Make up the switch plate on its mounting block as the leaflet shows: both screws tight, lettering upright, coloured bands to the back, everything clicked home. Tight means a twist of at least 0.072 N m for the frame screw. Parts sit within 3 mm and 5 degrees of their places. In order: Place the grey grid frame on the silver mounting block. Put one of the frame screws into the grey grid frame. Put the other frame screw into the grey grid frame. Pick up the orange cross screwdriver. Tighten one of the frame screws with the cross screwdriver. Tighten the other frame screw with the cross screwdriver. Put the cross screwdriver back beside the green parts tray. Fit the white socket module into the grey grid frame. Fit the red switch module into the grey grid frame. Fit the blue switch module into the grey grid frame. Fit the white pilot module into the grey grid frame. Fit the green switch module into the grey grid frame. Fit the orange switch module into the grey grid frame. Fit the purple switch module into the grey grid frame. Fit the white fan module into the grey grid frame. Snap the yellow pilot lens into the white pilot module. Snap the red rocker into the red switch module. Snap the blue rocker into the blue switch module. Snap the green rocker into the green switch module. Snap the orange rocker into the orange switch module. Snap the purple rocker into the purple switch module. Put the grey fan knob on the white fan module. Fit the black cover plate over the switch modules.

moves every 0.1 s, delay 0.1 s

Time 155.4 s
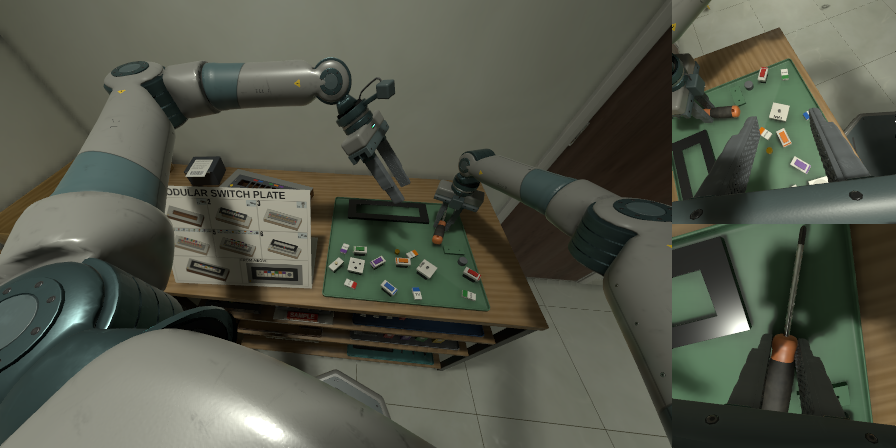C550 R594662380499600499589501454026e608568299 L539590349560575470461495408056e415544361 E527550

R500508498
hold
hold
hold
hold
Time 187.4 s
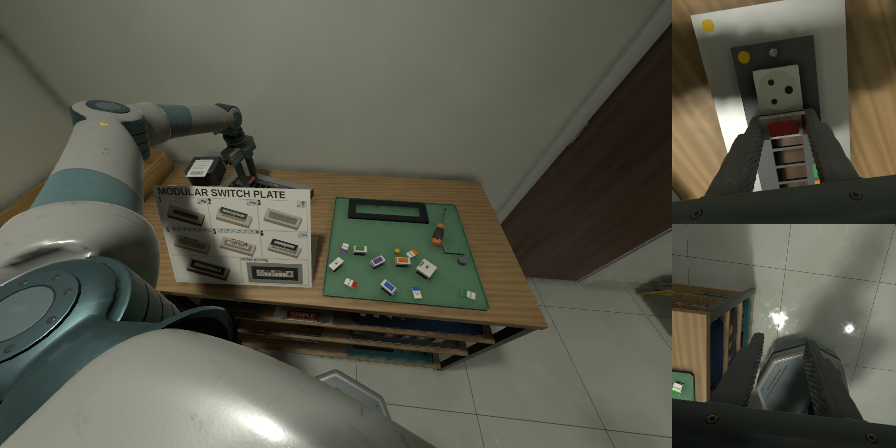C550 R652608253500600501489500401044e657549168 L415652431500600500533500594045e394556353 E527550

L499524499
hold
L499524499
hold
hold
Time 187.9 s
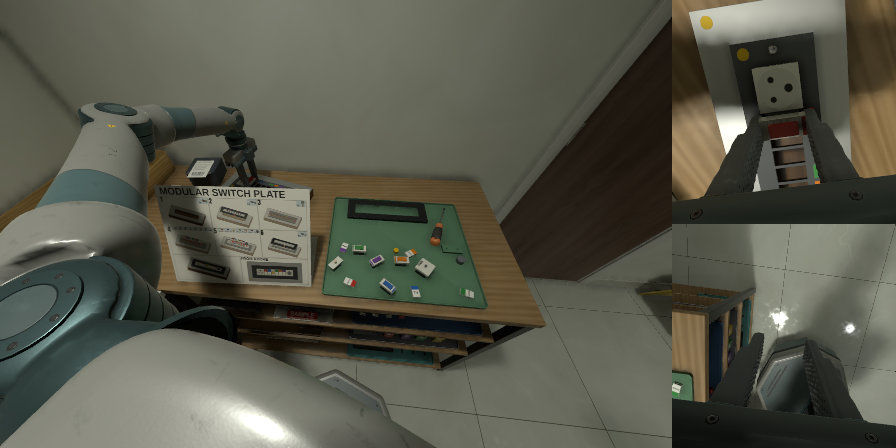C550 R652609254499600501489501401044e656549170 L415653433499600501533499594045e395558356 E527550

hold
hold
hold
L496509500
L496499500
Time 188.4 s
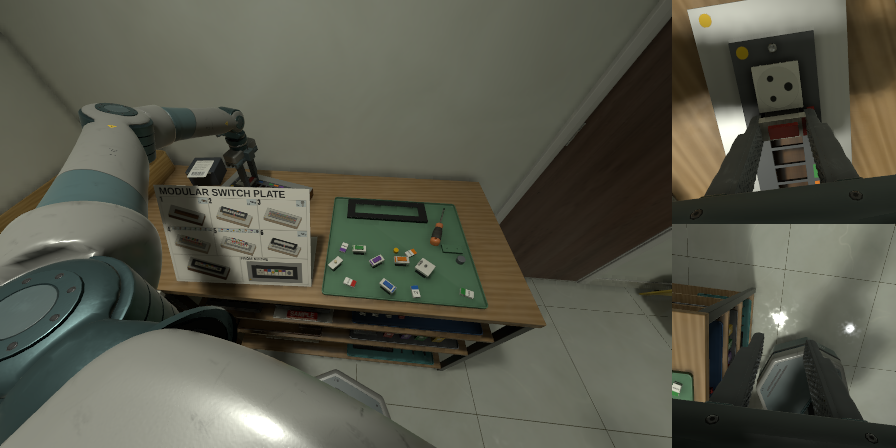C550 R651609254499600501489501401044e656549171 L415653432499600501533499594045e395558356 E527550

L496497500
L496497500
hold
hold
hold
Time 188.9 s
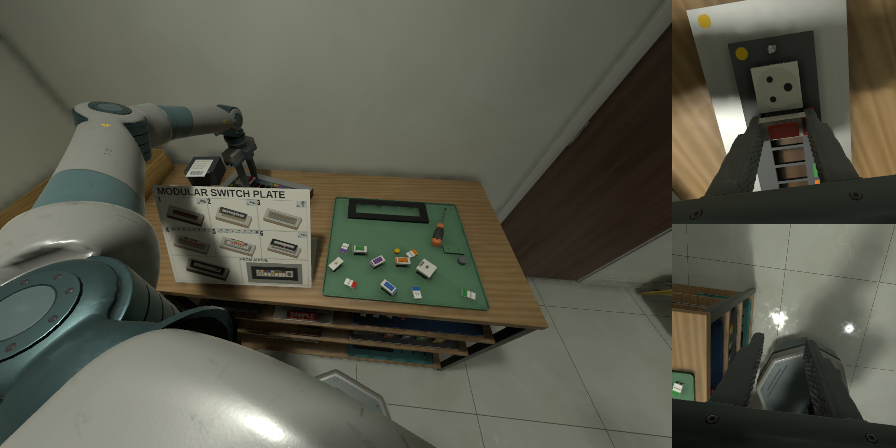C550 R652608253500600500489500401044e657549168 L415653430500600499534500594045e394557353 E527550

hold
L498496500
L501492499
L504484498
L510478495500500499500
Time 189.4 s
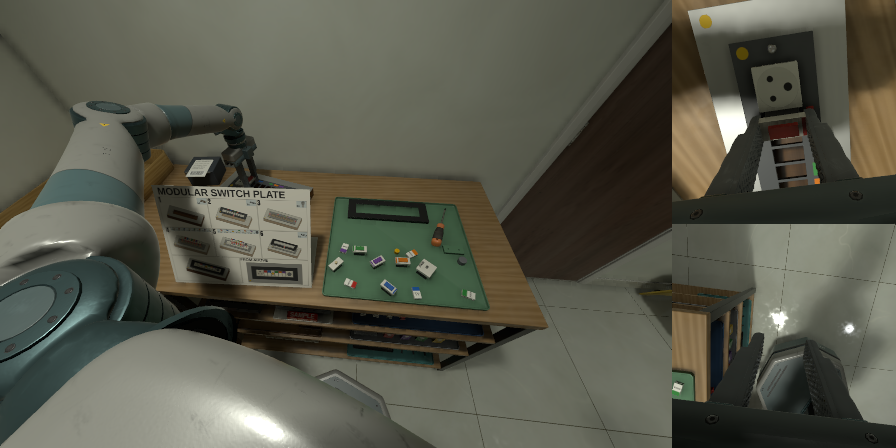C550 R652608253500600500489500401044e657549167 L416652430500600500534500594045e394556352 E527550

L529477488499500496500
L550480480498500494500
L569487474497500492500e505492504
L579493470496500491500e510494506
L583498468496500490500
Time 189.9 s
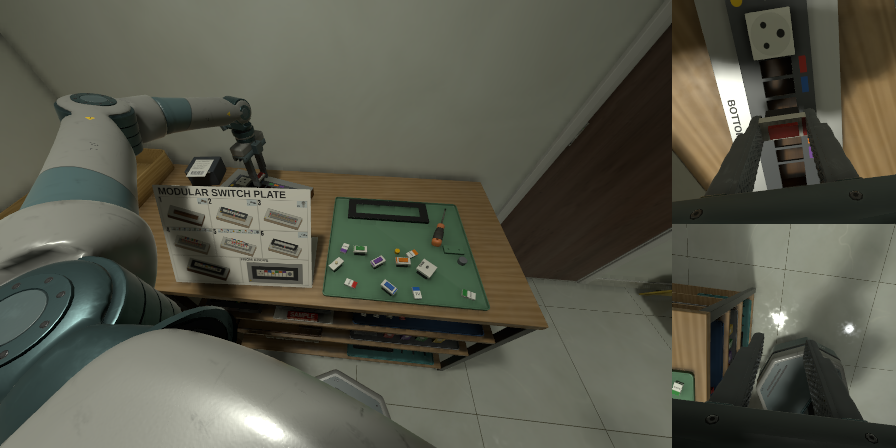C550 R652608253500600500489500401044e657549168 L434645424507600498533500594045e393552352 E527550

L584500468496500490500
L581504468496500490500
L576509471496500491500
L558516477497500492500
L538521485
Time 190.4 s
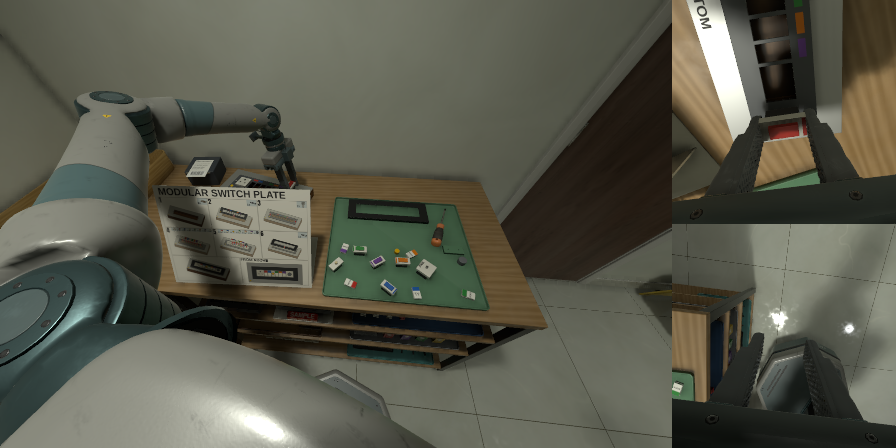C550 R652609253500600500489500401044e657549168 L462647414517598494533500594045e398553355 E527550

L519518492
L507511496499500498500
hold
hold
hold
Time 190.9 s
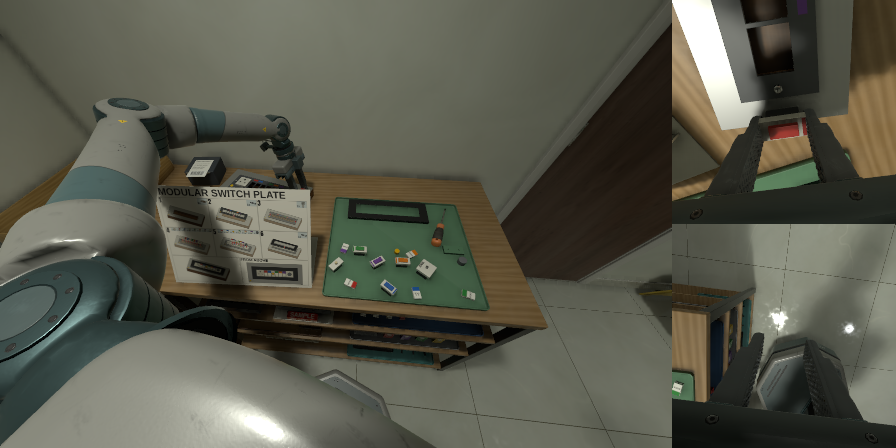C550 R652609253500600500489500401044e657549167 L469652411521597492533501594045e402556357 E527550

hold
hold
hold
hold
hold
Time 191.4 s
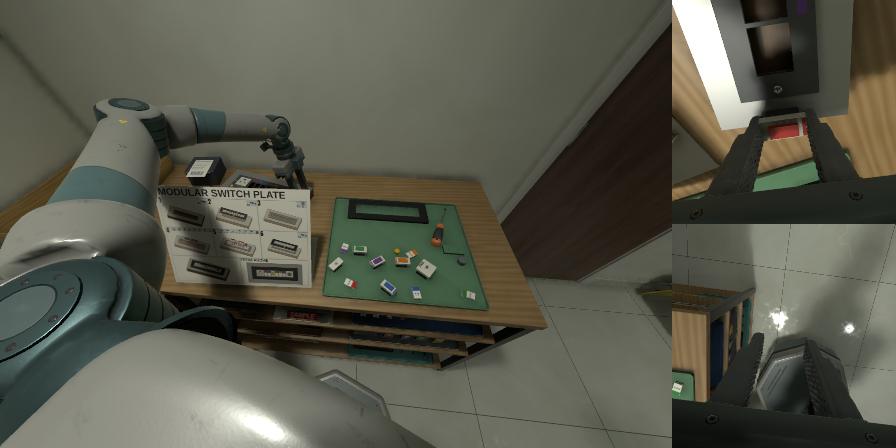C550 R652609253500600501489500401044e657549167 L469652411521597492534501594045e402557357 E527550

L498501499
L498503499
L498505500
L499505500
L499505500
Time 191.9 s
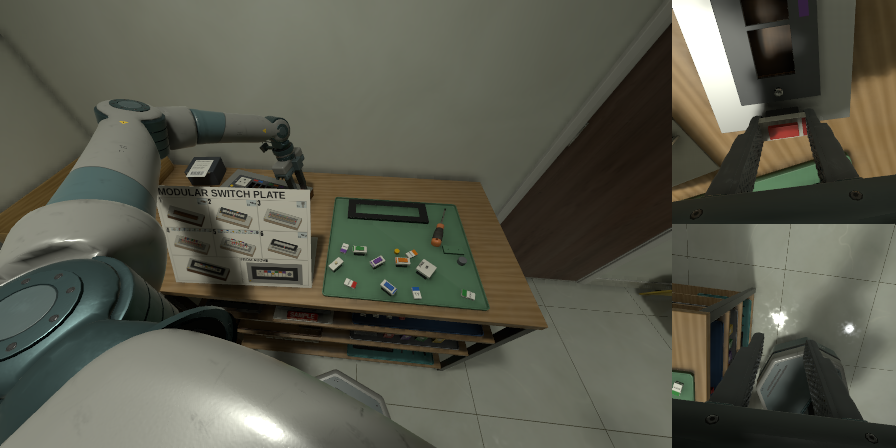C550 R652609253500600501489500401044e657549167 L469653411521597492533501594045e402557357 E527550

L499504499
L499499499
hold
hold
hold
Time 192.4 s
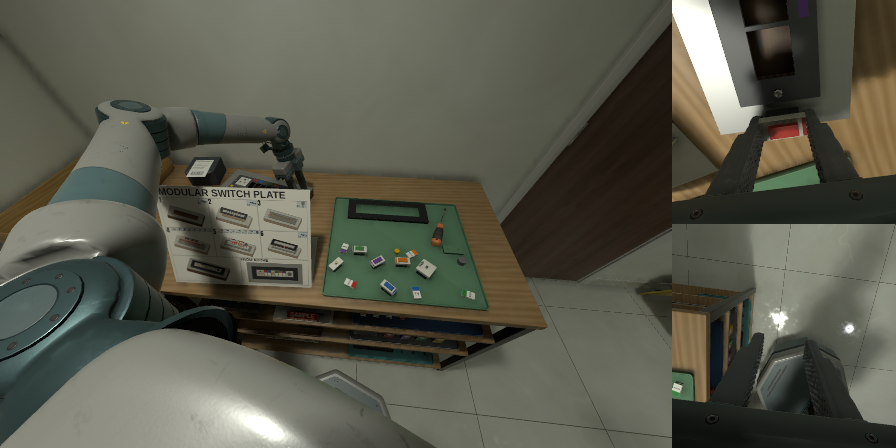C550 R652609253500600500489500401044e657549168 L469653411521597492533501594045e402557357 E527550

hold
hold
L500499499500500500513
hold
hold
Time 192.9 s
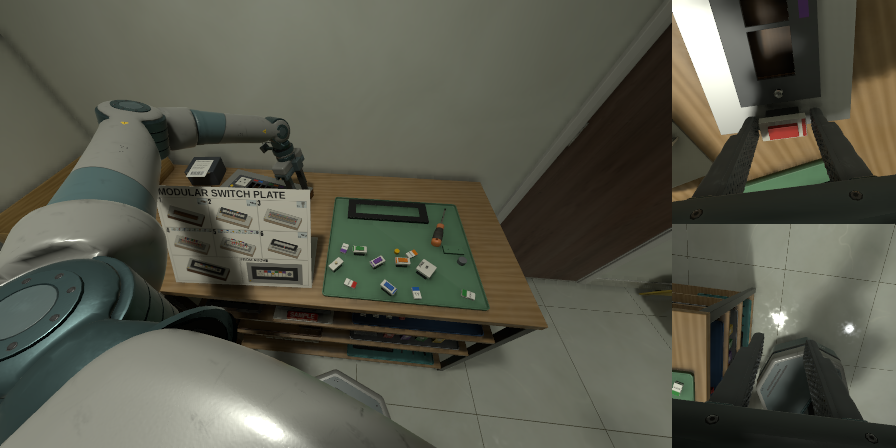C550 R652609253500600501489500401044e657549167 L469653411521597492534501594058e402557357 E527550

hold
hold
hold
L499499499501500500500
L498495500502500504500
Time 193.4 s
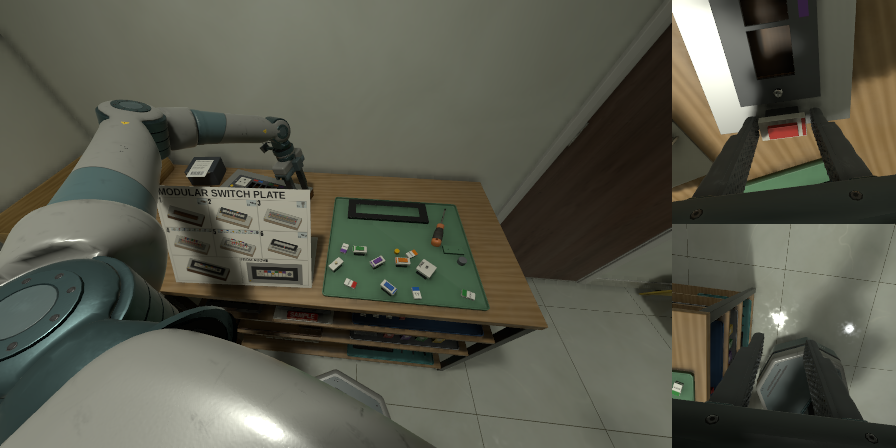C550 R652609253500600501489500401044e657549167 L469653411521597492533501594058e402557357 E527550

L497490500504500509500
L497485500506500515500
L496484500507500519500
L497487501506500516500
hold
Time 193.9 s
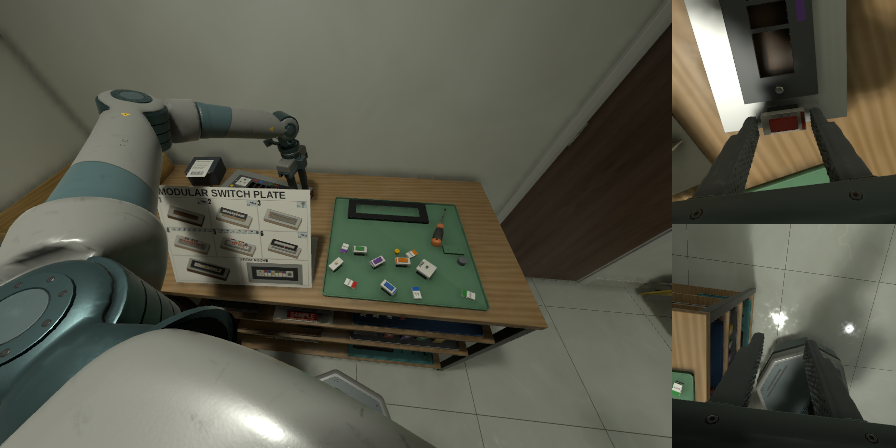C550 R652609253500600500489500401044e657549168 L468650411506600498534500594058e404553358 E527550

L498496500502500505500
hold
hold
hold
L500501499
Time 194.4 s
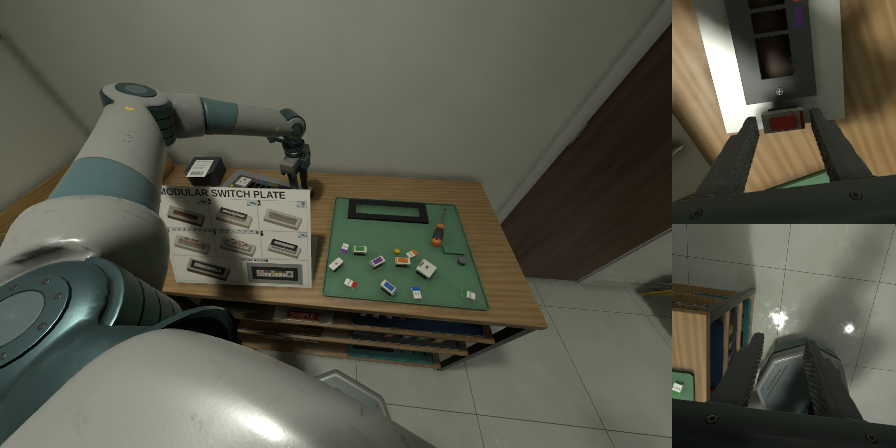C550 R652609253500600500489500401044e657549167 L468648411500600500533500594058e407551359 E527550

L500503498
L500504498
L500504498
hold
hold
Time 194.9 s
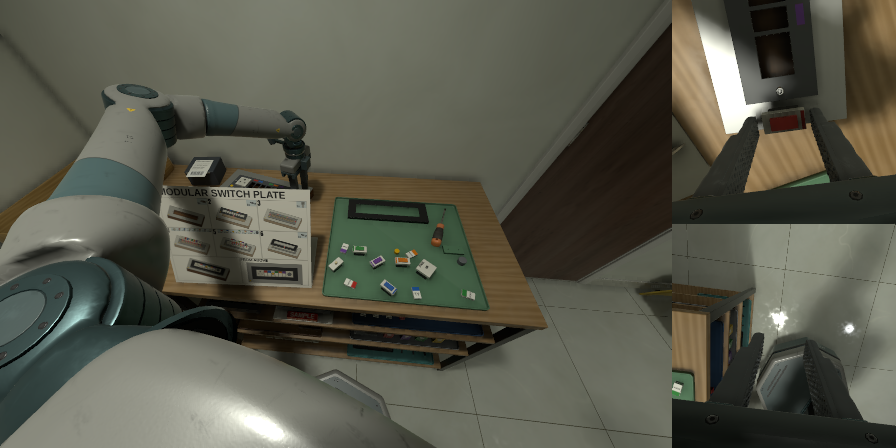C550 R652609253500600501489500401044e656549167 L468650411500600500534500594058e407552359 E527550

hold
L499499500500500500460
L499499500500500500460
L499499500500500500460
L499499499500500499490
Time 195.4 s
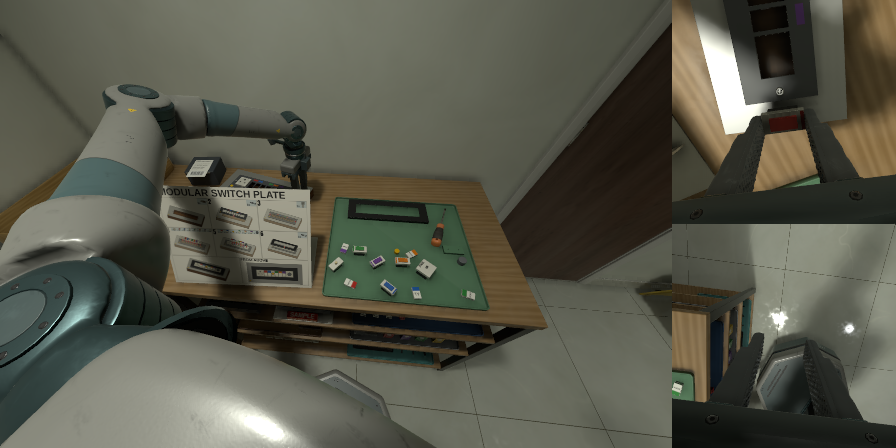C550 R652609253500600501489500401044e656549167 L468650411500600500534500594045e407552359 E527550

L500499499500500499490
L499499499500500500490
hold
hold
hold
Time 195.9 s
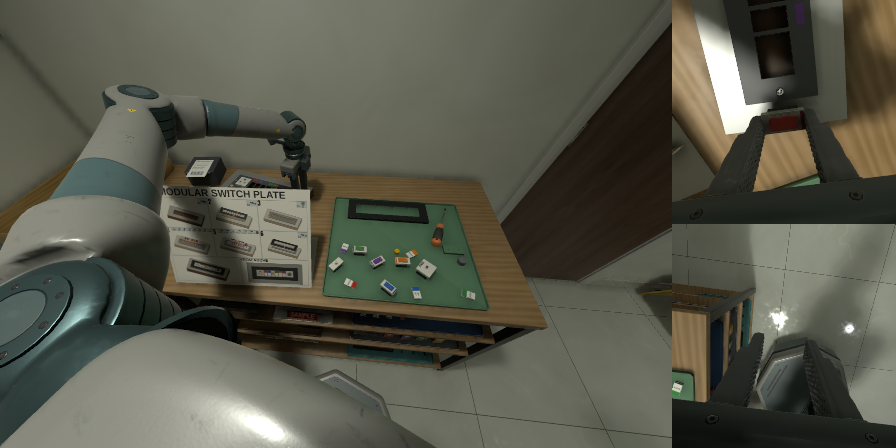C550 R652609253500600501489500401044e656549167 L468650411500600500534500594045e407552359 E527550

hold
hold
L499487499
L495475501
L478463507
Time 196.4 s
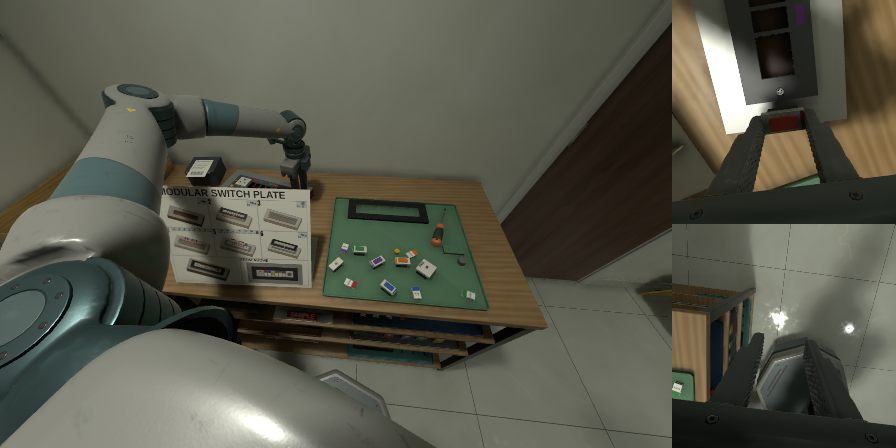C550 R652609253500600500489500401044e656549167 L468649411500600500534500594045e407552359 E527550

L458460514
L436468522e471488485
L422479526
L414490530
L412496531
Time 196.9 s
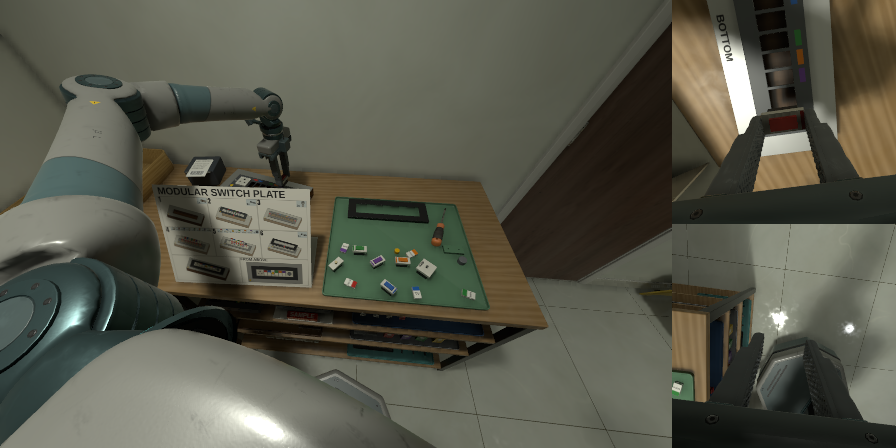C550 R652608253500600501489501401044e657549168 L449636418500600500534500594045e398546355 E527550

L413503531
L418508528
L437517520
L459523512
L480520506
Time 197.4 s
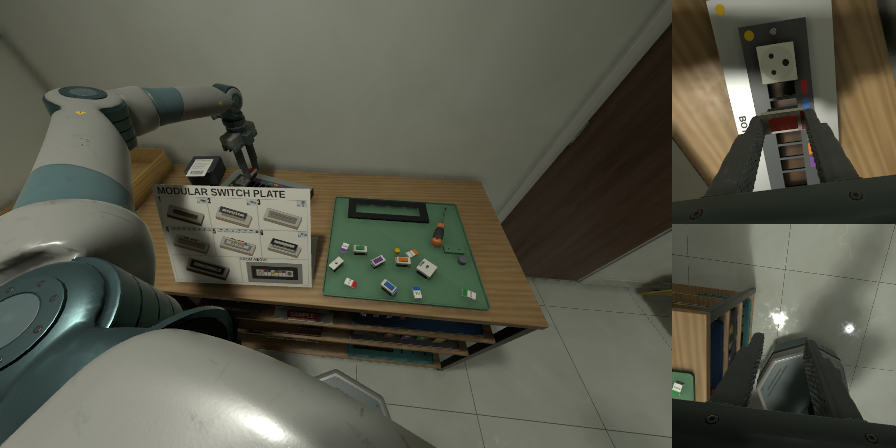C550 R652608253500600501489501401044e657549168 L419639429500600499533501594045e392550351 E527550

hold
hold
L499500499
hold
hold
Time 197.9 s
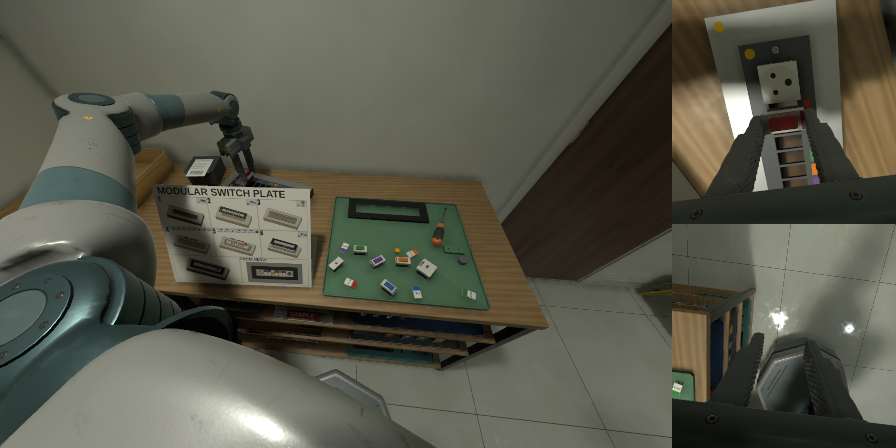C550 R652608253500600500489500401044e657549168 L415643430500600500534500594045e392552351 E527550

L500507499
L501513499e506504503
L501513499e506504503
Le504501502
hold
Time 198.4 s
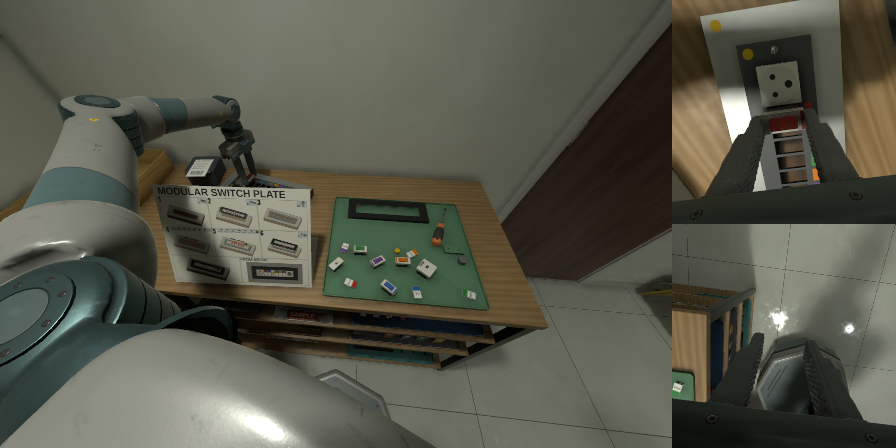C550 R652608253500600500489500401044e657549168 L415647430500600500534500594045e393553352 E527550

hold
hold
L500500499
L500501499
L500503499
